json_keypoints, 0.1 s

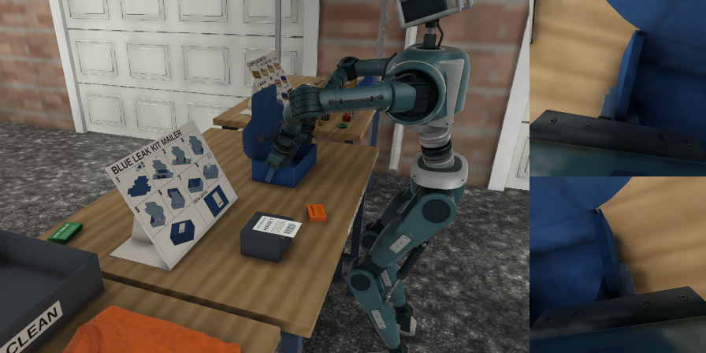R 489 -60 23, 37 -1 -93, -3 -100 -1, 9. L 494 185 23, 37 -1 -93, -3 -100 0, 9. Base. Camera -22 1470 666, 35 -84 -42, -92 -38 -1
{"right": {"points": [443.8, -59.5, 134.5, 489.1, -45.7, 23.2, 488.1, -75.1, 23.1]}, "left": {"points": [450.2, 185.6, 135.2, 493.7, 169.9, 23.4, 494.6, 199.3, 23.5]}, "base": [0.0, 0.0, 0.000]}

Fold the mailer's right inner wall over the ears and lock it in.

{"right": {"points": [444.3, -60.0, 129.1, 490.3, -46.8, 18.2, 489.4, -75.1, 18.0]}, "left": {"points": [451.0, 183.0, 134.5, 495.9, 167.2, 23.5, 496.9, 195.5, 23.4]}, "base": [0.0, 0.1, 0.000]}
